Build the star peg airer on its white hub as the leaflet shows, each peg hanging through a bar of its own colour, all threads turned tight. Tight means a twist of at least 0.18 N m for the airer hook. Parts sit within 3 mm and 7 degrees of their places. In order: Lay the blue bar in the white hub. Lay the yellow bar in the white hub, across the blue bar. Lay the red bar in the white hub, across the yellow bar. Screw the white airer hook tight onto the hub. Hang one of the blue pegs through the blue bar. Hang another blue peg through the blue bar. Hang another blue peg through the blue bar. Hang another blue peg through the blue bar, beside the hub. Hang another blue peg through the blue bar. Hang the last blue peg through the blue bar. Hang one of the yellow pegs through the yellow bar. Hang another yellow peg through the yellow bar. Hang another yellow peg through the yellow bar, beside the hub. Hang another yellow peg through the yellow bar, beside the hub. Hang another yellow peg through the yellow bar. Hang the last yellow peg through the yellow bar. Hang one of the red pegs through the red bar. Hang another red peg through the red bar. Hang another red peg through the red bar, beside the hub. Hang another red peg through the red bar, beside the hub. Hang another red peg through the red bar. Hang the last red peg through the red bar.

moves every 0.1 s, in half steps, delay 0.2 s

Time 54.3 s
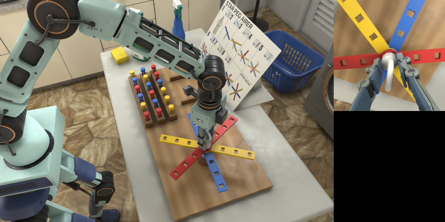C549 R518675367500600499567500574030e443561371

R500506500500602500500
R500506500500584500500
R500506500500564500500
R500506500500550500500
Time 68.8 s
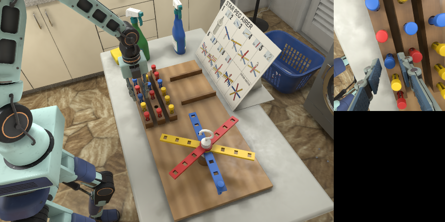C549 R459688435500600500596500529036e410553404

R500498500500500500464
hold
hold
hold
hold
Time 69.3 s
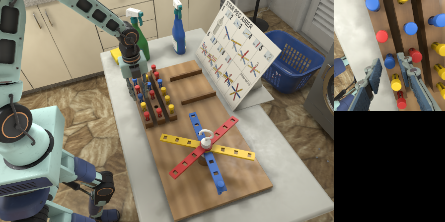C549 R459688436500600500596500529031e410553403

hold
R500496500
R500466500
R503432495
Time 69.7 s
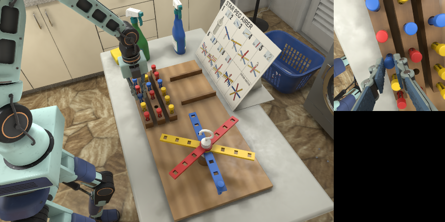C549 R459688436500600500596500529019e410553403

R511416480
R523418462500502502500
R538434440
R549454422
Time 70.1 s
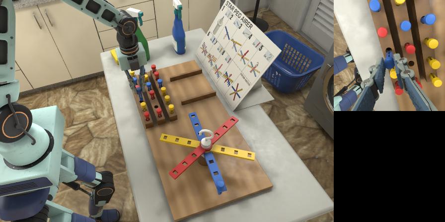C549 R460675434501600500596499529019e405547397

R554470415498502500500
R558478411
R557484409498502500500
R557488409500502500500
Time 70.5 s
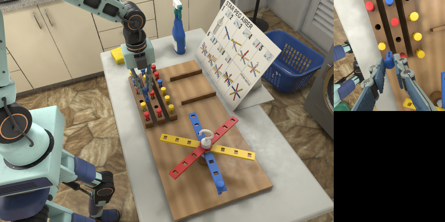C549 R470664418500600501596500528019e405543387

R557490409
R558492411500502498500
R558492411498504498500
R558494411
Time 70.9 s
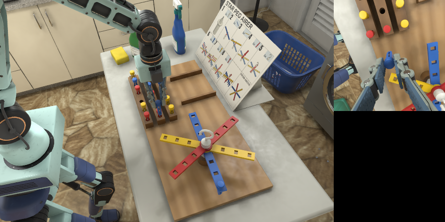C549 R484661395500600501596500527019e412544381

R558492413500502500500e540516494
R560492410500502500500
R562492412
R564492412500502498500
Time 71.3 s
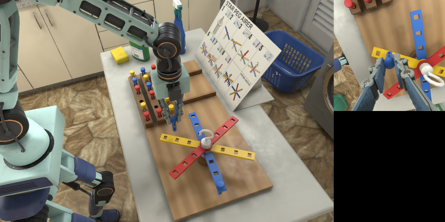C549 R497659375500600501597500525019e421547378

R566492413500504498500
R569494417
R574506424
R571520435500502498500
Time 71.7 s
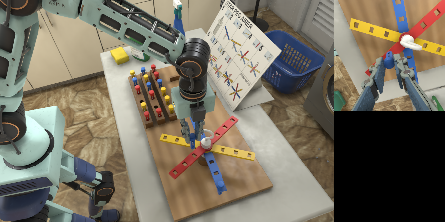C549 R511657355499600501597500523019e434554373

R548538458
R525546480
R507530495
R500510500
